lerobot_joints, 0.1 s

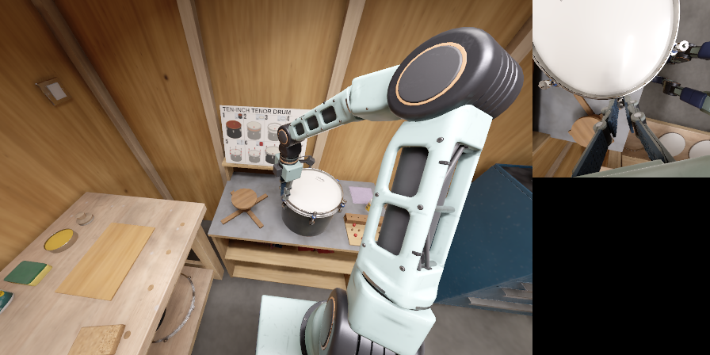R joints 18 33 41 110 -28 48 -81, 472 119 240, 0 1 -100, -87 -49 0, 15. Torso joints 430. Base. Camera 0 143 808, 70 7 -71, 11 -99 0
{"j1.pos": 17.6, "j2.pos": 32.9, "j3.pos": 40.8, "j4.pos": 109.8, "j5.pos": -28.1, "j6.pos": 47.8, "j7.pos": -81.3, "grip.pos": 11, "t1.pos": 429.7, "forward.pos": 0.0, "left.pos": 0.0, "turn_left.pos": 0.0}

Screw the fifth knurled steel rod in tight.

{"j1.pos": 12.1, "j2.pos": 30.7, "j3.pos": 33.9, "j4.pos": 110.0, "j5.pos": -23.4, "j6.pos": 46.2, "j7.pos": -55.6, "grip.pos": 6, "t1.pos": 429.5, "forward.pos": 0.0, "left.pos": 0.0, "turn_left.pos": 0.0}
